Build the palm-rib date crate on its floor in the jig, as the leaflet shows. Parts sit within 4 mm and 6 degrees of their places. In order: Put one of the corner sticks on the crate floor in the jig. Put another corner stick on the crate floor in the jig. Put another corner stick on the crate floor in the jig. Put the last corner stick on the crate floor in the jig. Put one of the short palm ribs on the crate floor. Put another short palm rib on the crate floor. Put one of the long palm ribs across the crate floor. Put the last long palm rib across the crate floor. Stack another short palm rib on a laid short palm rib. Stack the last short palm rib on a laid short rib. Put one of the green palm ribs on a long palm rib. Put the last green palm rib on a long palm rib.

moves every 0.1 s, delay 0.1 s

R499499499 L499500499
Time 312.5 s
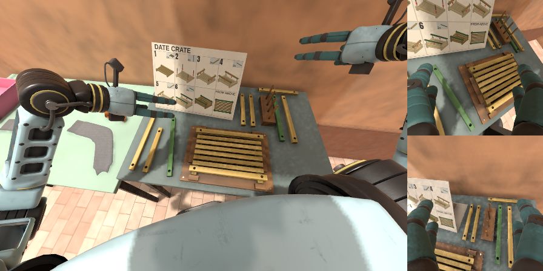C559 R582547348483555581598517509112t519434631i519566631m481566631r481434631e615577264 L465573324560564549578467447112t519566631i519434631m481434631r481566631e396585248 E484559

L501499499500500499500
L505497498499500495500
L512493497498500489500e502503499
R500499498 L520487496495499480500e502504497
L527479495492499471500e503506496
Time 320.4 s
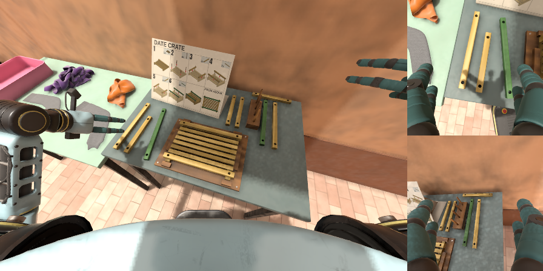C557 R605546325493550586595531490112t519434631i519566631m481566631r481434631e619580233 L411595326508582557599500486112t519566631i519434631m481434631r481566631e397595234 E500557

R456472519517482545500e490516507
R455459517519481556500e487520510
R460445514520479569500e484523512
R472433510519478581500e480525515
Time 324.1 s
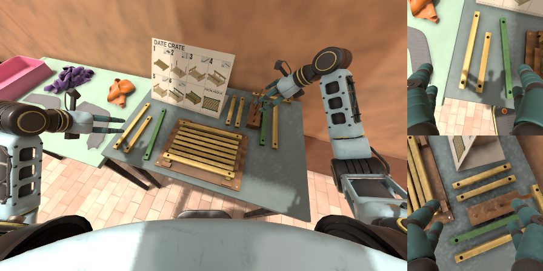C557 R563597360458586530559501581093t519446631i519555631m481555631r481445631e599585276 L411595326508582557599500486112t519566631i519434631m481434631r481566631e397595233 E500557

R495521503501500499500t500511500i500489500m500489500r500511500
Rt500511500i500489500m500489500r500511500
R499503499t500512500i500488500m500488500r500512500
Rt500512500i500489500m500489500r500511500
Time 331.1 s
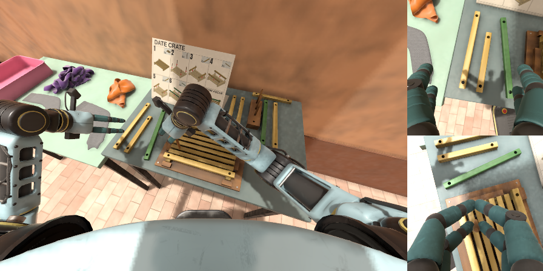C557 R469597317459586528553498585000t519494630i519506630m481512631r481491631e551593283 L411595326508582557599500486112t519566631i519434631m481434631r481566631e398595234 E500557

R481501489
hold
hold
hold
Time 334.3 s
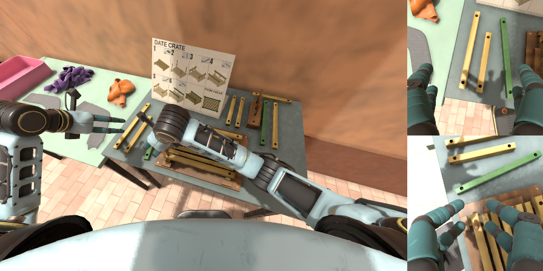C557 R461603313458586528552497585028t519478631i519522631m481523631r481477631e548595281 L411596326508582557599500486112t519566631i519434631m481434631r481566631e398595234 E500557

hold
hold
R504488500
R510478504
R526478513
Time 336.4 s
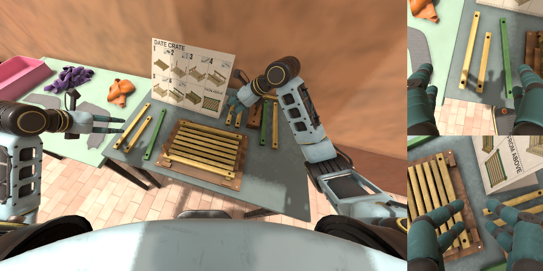C557 R534597355457586529557500582029t519478631i519522631m481523631r481477631e590588280 L411595326508582557599500486112t519566631i519434631m481434631r481566631e397595233 E500557

R563499534501502501500
R562500533
R559502531501502500500
R546510524
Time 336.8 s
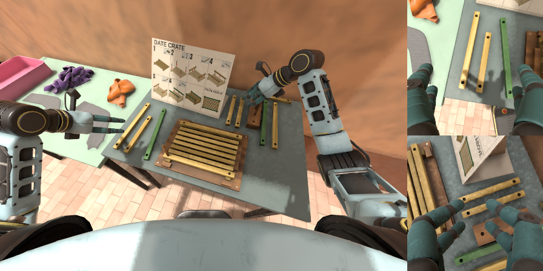C557 R554597366457585530558501582029t519478631i519522631m481523631r481477631e594583282 L411595326508582557599500486112t519566631i519434631m481434631r481566631e397595233 E500557

R531517516
R516516507
hold
R502503500500501500500
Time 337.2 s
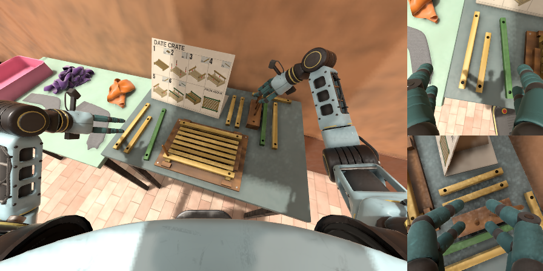C557 R564602372457585530558500581029t519478631i519522631m481523631r481477631e595581283 L411595326508582557599500486112t519566631i519434631m481434631r481566631e397595233 E500557

R501501499500501500500
R500500499
hold
R499504499
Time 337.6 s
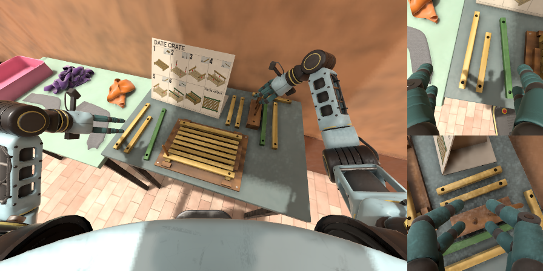C557 R565602372457585531559500581029t519478631i519522631m481523631r481477631e595581283 L411595326508582557599500486112t519566631i519434631m481434631r481566631e397595233 E500557

R498513500
R497521501
R498525501
R499522500
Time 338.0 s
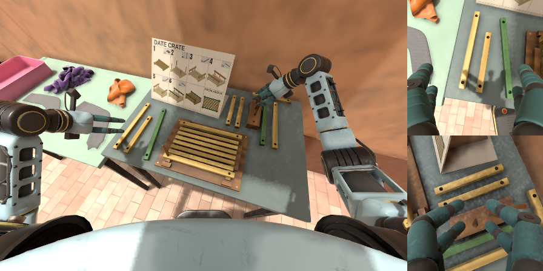C557 R564608372458585531559501581029t519478631i519522631m481523631r481477631e594583282 L411595326508582557599500486112t519566631i519434631m481434631r481566631e397595233 E500557

hold
R500506498
hold
Rt500505500i500496500m500495500r500505500
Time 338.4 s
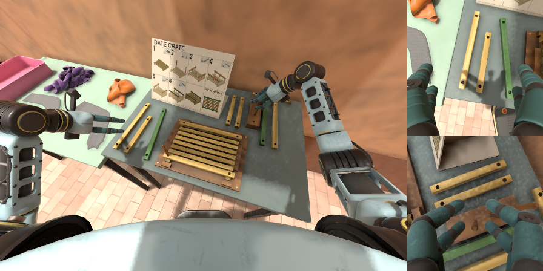C557 R564612372458585531559500581029t519478631i519522631m481523631r481477631e594584281 L411595326508582557599500486112t519566631i519434631m481434631r481566631e397595233 E500557

hold
Rt500505500i500496500m500495500r500505500
Rt500505500i500496500m500495500r500505500
Rt500505500i500496500m500495500r500505500
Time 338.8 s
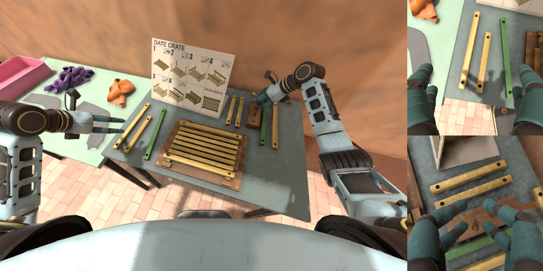C557 R564612372458585531559500581018t519484631i519518631m481517631r481483631e594584281 L411595326508582557599500486112t519566631i519434631m481434631r481566631e397595233 E500557

Rt500505500i500496500m500495500r500505500
Rt500505500i500496500m500495500r500505500
Rt500505500i500496500m500495500r500505500
Rt500505500i500496500m500495500r500505500
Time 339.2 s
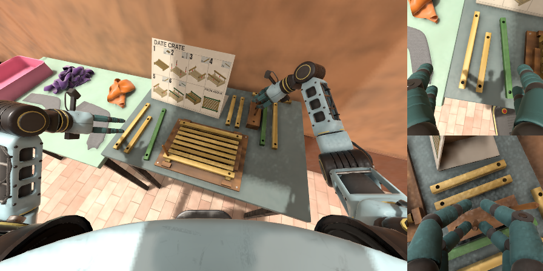C557 R564612372458585531559500581007t519490631i519514631m481512631r481488631e594584281 L411595326508582557599500486112t519566631i519434631m481434631r481566631e397595233 E500557

Rt500505500i500496500m500499500r500501500
Rt500504500i500496500m500500499r500500499
Rt500503500i500496500m500500499r500500499
Ri500496500
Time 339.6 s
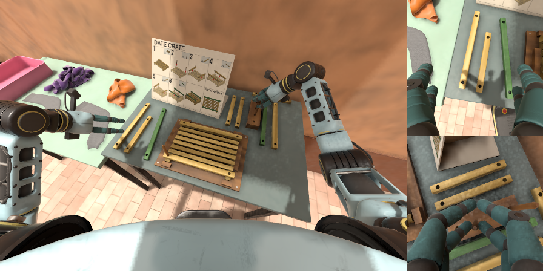C557 R564612372458585531559500581000t519495631i519510631m481512631r481488631e594584281 L411595326508582557599500486112t519566631i519434631m481434631r481566631e397595233 E500557

Ri500495500
Ri500499500m500499500r500501500
Rt500505498i500495497m500494498r500506498
Rt500507496i500491495m500490496r500510496
Ri500490495m500490496r500510496
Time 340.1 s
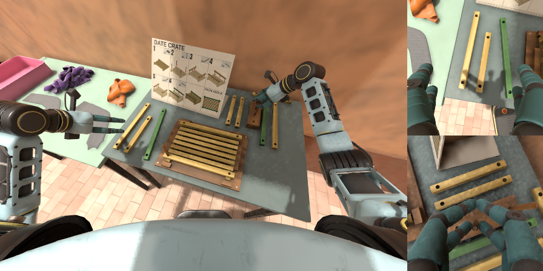C557 R564612372458585531559500581000t519496631i519508631m481511631r481489631e594584281 L411595326508582557599500486112t519566631i519434631m481434631r481566631e397595233 E500557

Rt500507497m500490496r500510496
hold
R500492499
R500479499t500506497
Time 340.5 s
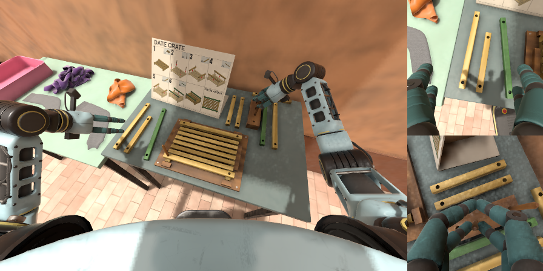C557 R564611372458585531559500581000t519496631i519508631m481511631r481489631e594584281 L411595326508582557599500486112t519566631i519434631m481434631r481566631e397595233 E500557

R495465498
R486456496500501500500
R471460494500502500500
R454473492500503500500
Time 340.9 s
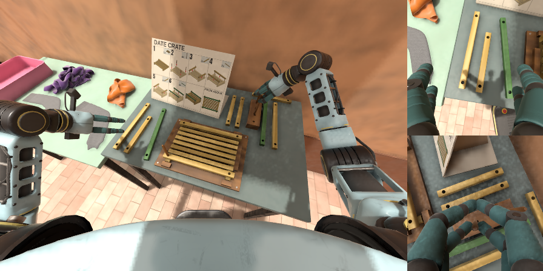C557 R560599372458585531560500580000t519496631i519508631m481511631r481489631e593581284 L411595326508582557599500486112t519566631i519434631m481434631r481566631e397595233 E500557

R442488490500503500500
R435497488500504500500
R433500487500504500500e476509506
R433500487500504501500e474507507
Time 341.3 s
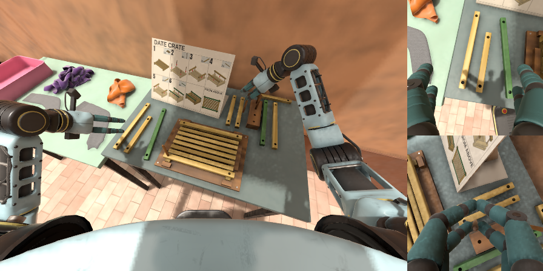C557 R541597368460585533564500577000t519496631i519508631m481511631r481489631e587584286 L411595326508582557599500486112t519566631i519434631m481434631r481566631e397595233 E500557

R433500488500504501500
R433500488500503501500
R433500488500503501500
R433500487500504500500
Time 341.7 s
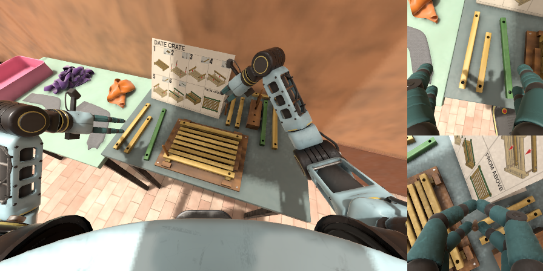C557 R519597365461585534567500575000t519496631i519508631m481511631r481489631e577586288 L411596326508582557599500486112t519566631i519434631m481434631r481566631e397595233 E500557

R433500487500504500500
R433500487501504500500
R434499488501504501500
R436500488501504501500
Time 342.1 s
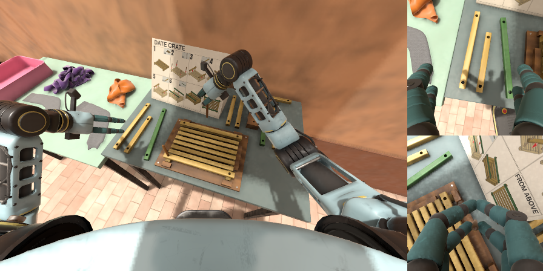C557 R497597361463586536570500571000t519496631i519508631m481511631r481489631e564586291 L411596326508582557599500486112t519566631i519434631m481434631r481566631e397595233 E500557

R442500489500503501500
R452499490500503501500
R466499493
R482499495
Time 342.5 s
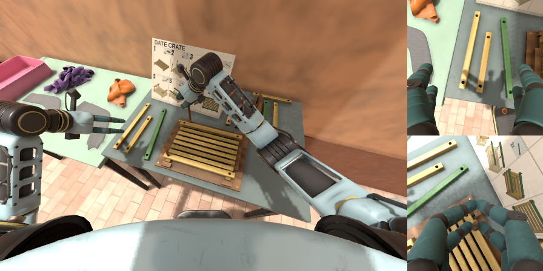C557 R480598358464586537573501569000t519496631i519508631m481511631r481489631e552584292 L411596326508582557599500486112t519566631i519434631m481434631r481566631e398595233 E500557

hold
hold
hold
hold
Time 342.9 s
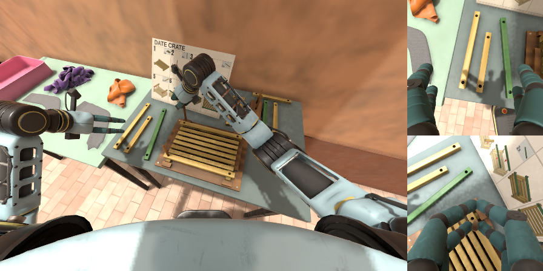C557 R478597357464585538573501569000t519496631i519508631m481511631r481489631e551583292 L411596326508582557599500486112t519566631i519434631m481434631r481566631e398595233 E500557

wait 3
R502500499
hold
hold
R501499499
hold
hold
R496502498
R492505497
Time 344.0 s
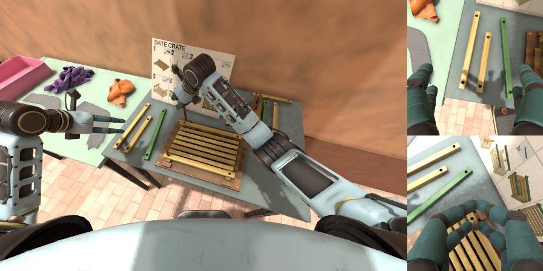C557 R478598358464585538573501569000t519496631i519508631m481511631r481489631e551583292 L411596326508582557599500486112t519566631i519434631m481434631r481566631e398595233 E500557

R491509496e497500500
R495512497
R499514498
R501517499
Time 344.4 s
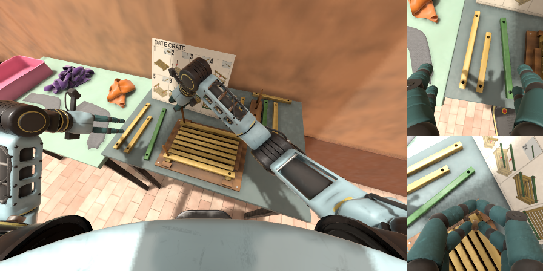C557 R476601357464585538573501569000t519496631i519508631m481511631r481489631e550584291 L411595326508582557599500486112t519566631i519434631m481434631r481566631e398595233 E500557

R501520499
R501522498
R501516499
hold
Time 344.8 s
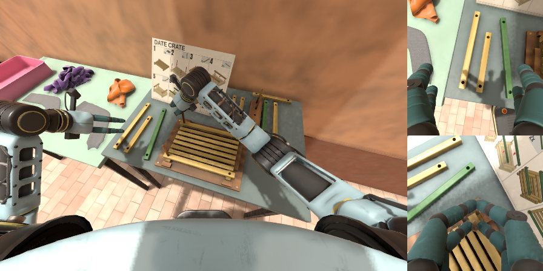C557 R476608357464585537573501569000t519496631i519508631m481511631r481489631e551586289 L411595326508582557599500486112t519566631i519434631m481434631r481566631e398595233 E500557

R501503499
hold
hold
hold
Rt500504498i500493497m500493497r500508497
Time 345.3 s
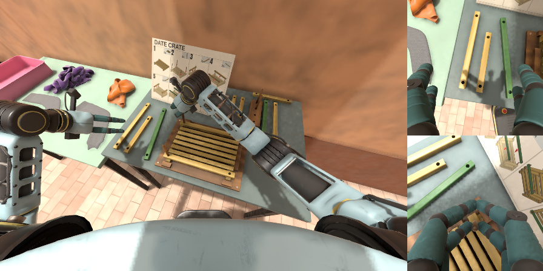C557 R476609357464585538573501569000t519496631i519508631m481511631r481489631e551587289 L411595326508582557599500486112t519566631i519434631m481434631r481566631e398595233 E500557

Rt500495500i500501499m500500499r500500499
Rt500485500i500511500m500509500r500492500
Rt500482500i500514500m500511500r500489500
Rm500511501r500489501
Rm500506500r500494500
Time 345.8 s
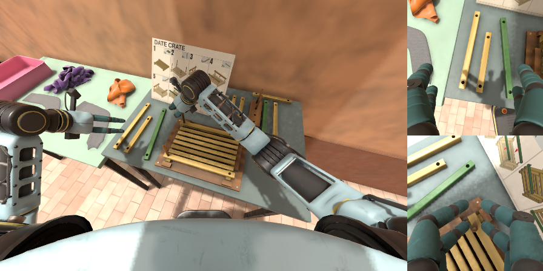C557 R476609357464585538573501569024t519479631i519519631m481520631r481480631e551587289 L411595326508582557599500486112t519566631i519434631m481434631r481566631e398595233 E500557

hold
Rm500501500
R501494499
R501483499
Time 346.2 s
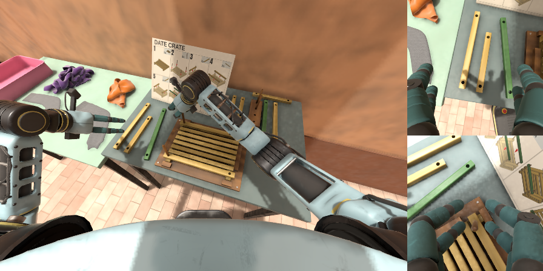C557 R476608357464585538573501569029t519477631i519522631m481523631r481478631e551587289 L411595326508582557599500486112t519566631i519434631m481434631r481566631e398595233 E500557

R501479499
R501483499
hold
hold
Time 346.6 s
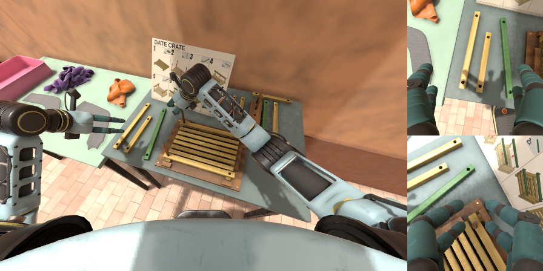C557 R476603357464585538573501569029t519477631i519522631m481523631r481478631e550585291 L411595326508582557599500486112t519566631i519434631m481434631r481566631e398595233 E500557

hold
hold
R504488500
R510478502
R528478507500499500500
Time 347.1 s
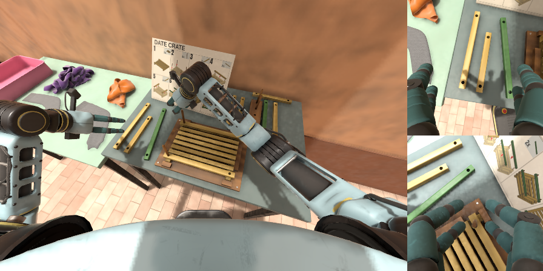C557 R476600357464585538573501569029t519477631i519522631m481523631r481478631e551584291 L411595326508582557599500486112t519566631i519434631m481434631r481566631e398595233 E500557

R547486512500498500500
R562495515500497500500
R569498517501496500500e544503499
R570500517501496500500
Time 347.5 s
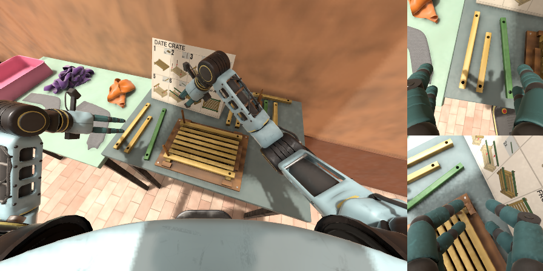C557 R493597362462585537571501571029t519477631i519522631m481523631r481478631e561585292 L411595326508582557599500486112t519566631i519434631m481434631r481566631e398595233 E500557

R570499518501496500500
R570499518500497500500
R570499517500497500500
R570500517500497500500
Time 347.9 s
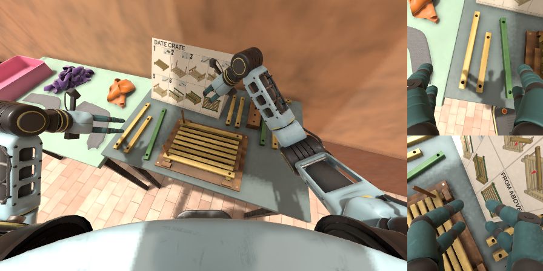C557 R515597368461585536568501574029t519477631i519522631m481523631r481478631e574584290 L411595326508582557599500486112t519566631i519434631m481434631r481566631e397595233 E500557

R570500517500496500500
R570500518
R570499518500497500500
R570499518501497500500
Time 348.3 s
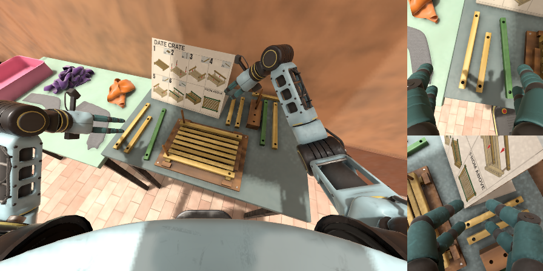C557 R537597374459585534565501576029t519477631i519522631m481523631r481478631e583582289 L411595326508582557599500486112t519566631i519434631m481434631r481566631e397595233 E500557

R569499517501496499500
R568500517501496499500
R565502516
R551509512501498500500
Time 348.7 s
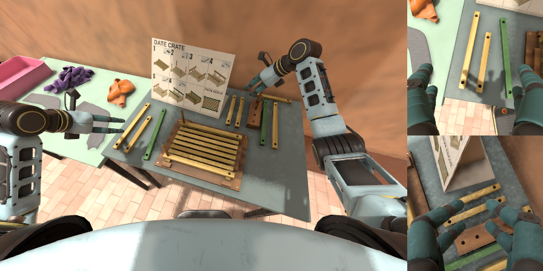C557 R559597380458585532561500579029t519477631i519522631m481523631r481478631e589576290 L411595326508582557599500486112t519566631i519434631m481434631r481566631e397595233 E500557

R534516507501498500500
R518516503
hold
hold
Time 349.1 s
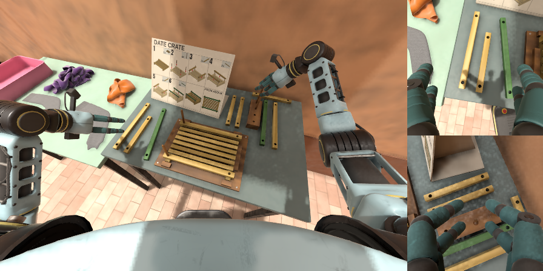C557 R568602382457584532559500580029t519477631i519522631m481523631r481478631e590574290 L411595326508582557599500486112t519566631i519434631m481434631r481566631e397595233 E500557

hold
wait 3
R499499499
hold
hold
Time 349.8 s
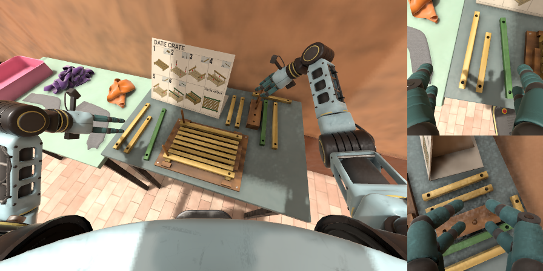C557 R568602382457584532560500580029t519477631i519522631m481523631r481478631e590575290 L411595326508582557599500486112t519566631i519434631m481434631r481566631e397595233 E500557

hold
hold
R498509499
R497518500
R497525500
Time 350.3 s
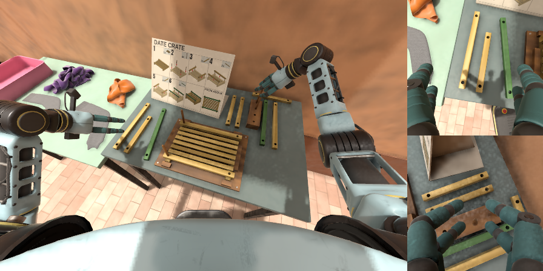C557 R567604383457584532560500580029t519477631i519522631m481523631r481478631e590575290 L411595326508582557599500486112t519566631i519434631m481434631r481566631e397595233 E500557

R499525499
R499518498
R500509498500500500500
hold
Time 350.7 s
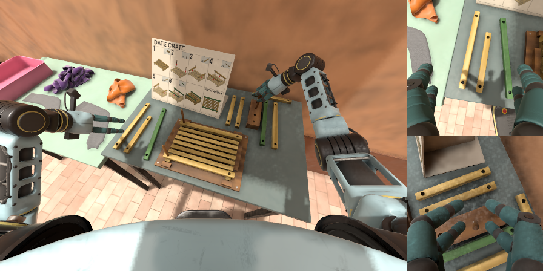C557 R567611383457584532560500580029t519477631i519522631m481523631r481478631e589577289 L411595326508582557599500486112t519566631i519434631m481434631r481566631e397595233 E500557

Rt500504500i500496500m500495500r500504500
hold
Rt500504500m500495500r500504500
Rt500504500i500496500m500495500r500504500
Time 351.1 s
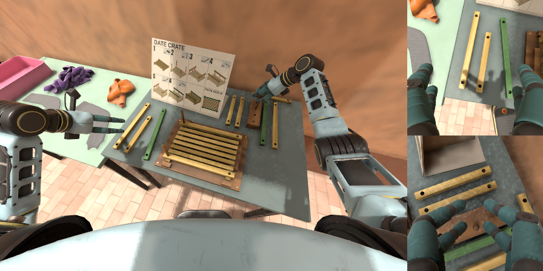C557 R567611383457584532560500580022t519481631i519519631m481518631r481481631e589577289 L411595326508582557599500486112t519566631i519434631m481434631r481566631e397595233 E500557

Rt500504500i500496500m500495500r500504500
Rt500504500m500495500r500504500
Rt500504500i500496500m500495500r500504500
Rt500504500i500496500m500495500r500504500
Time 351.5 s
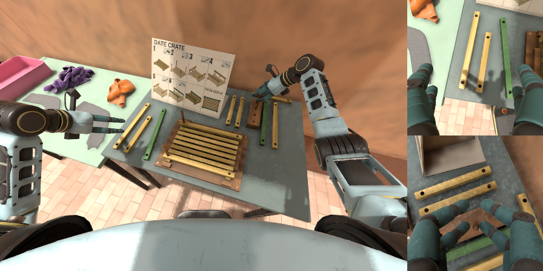C557 R567611383457584532560500580013t519486631i519515631m481513631r481485631e589577289 L411595326508582557599500486112t519566631i519434631m481434631r481566631e397595233 E500557

Rt500504500m500495500r500504500
Rt500504500i500496500m500495500r500504500
Rt500504500i500496500m500501500r500499500
R500500499t500504501m500501500
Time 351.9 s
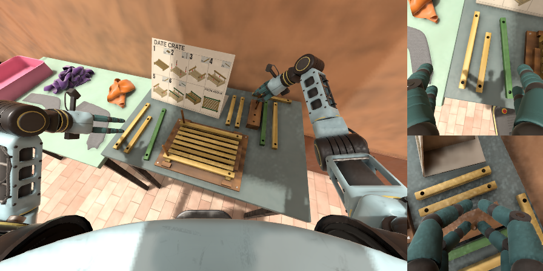C557 R567611383457584532560500580004t519491631i519510631m481511632r481487631e589577289 L411595326508582557599500486112t519566631i519434631m481434631r481566631e397595233 E500557

Rt500504500i500496500
Rt500504500i500496500
Ri500496501
Rt500502499i500498499m500496498r500503499
Rt500505497i500493496m500490496r500508497
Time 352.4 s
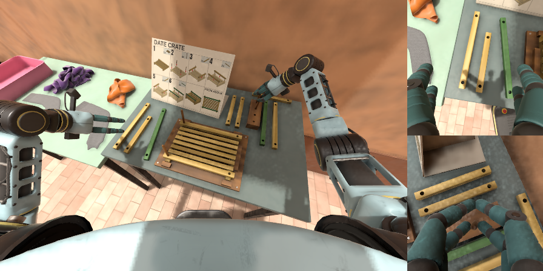C557 R567611383457584532560500580000t519494631i519508632m481511632r481486631e589577289 L411595326508582557599500486112t519566631i519434631m481434631r481566631e397595233 E500557

Rt500507497i500490495m500488495r500511496
Rt500507497m500489496
Ri500491496
hold
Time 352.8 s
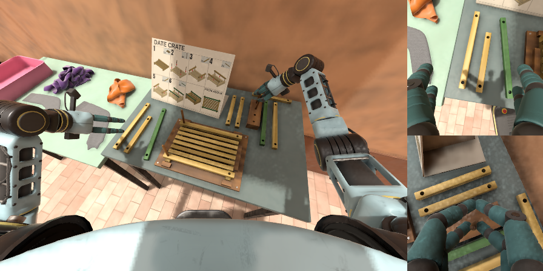C557 R567611383457584532560500580000t519495631i519507631m481509631r481487631e589577289 L411595326508582557599500486112t519566631i519434631m481434631r481566631e397595233 E500557

R500491499
R500476499
R497462493500498500500
R491454481500495500500
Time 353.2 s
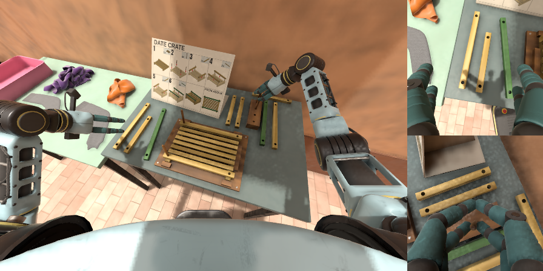C557 R567608383457584532560500580000t519495631i519507631m481509631r481487631e590576290 L411595326508582557599500486112t519566631i519434631m481434631r481566631e397595233 E500557

R484460466500490500500e514502490
R477474451499486500500e517512481
R471488440499483500500
R468496435498481501500
